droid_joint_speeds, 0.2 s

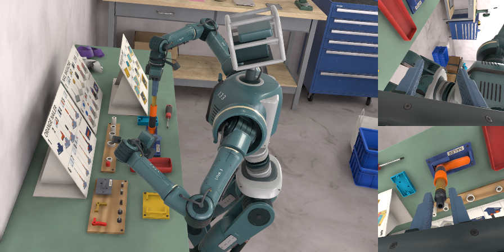R joints 126 53 -114 115 -69 87 56, 396 -224 1049, 0 0 -100, -2 100 0, 26. L joints 28 57 -21 111 -48 87 5, 336 173 1028, -32 -87 -37, -39 -23 89, 55. Torso joints 382. Base. Camera 168 1683 1961, 3 -87 -48, -99 -9 11

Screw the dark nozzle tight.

[-0.11, 0.03, 0.15, 0.01, -0.06, 0.08, -2.06, 0.76, 0.01, 0.00, 0.01, 0.01, 0.01, 0.00, 0.01, 0.50, -0.006, 0.000, 0.000, 0.00]
